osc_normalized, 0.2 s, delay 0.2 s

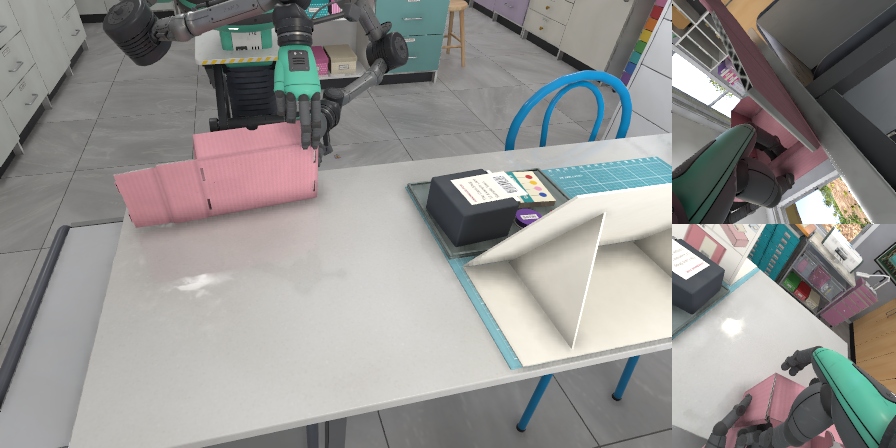R 562 87 905, -11 -2 -99, 99 -4 -11, 84, tips 15 -3 125, 23 96 126, 6 96 125, -10 41 66, -21 39 60. L 553 94 816, 99 11 -4, -11 99 0, 3, tips 14 -38 123, 22 -56 123, 8 -56 123, -10 -44 56, -22 -41 51. Base. Camera 1272 -10 1284, -74 16 -65, 20 98 2

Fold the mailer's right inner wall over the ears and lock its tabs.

[0.000, 0.001, -0.015, -0.005, 0.002, 0.012, -0.07, 0.001, 0.036, 0.001, 0.000, -0.042, 0.000, 0.000, -0.045, 0.000, 0.000, 0.000, 0.000, 0.000, 0.000, 0.000, 0.000, 0.000, 0.000, 0.000, 0.000, 0.000, 1.00, 0.000, 0.000, 0.000, 0.000, 0.000, 0.000, 0.000, 0.000, 0.000, 0.000, 0.000, 0.000, 0.000, 0.000, 0.000, 0.000, 0.000, 0.000]
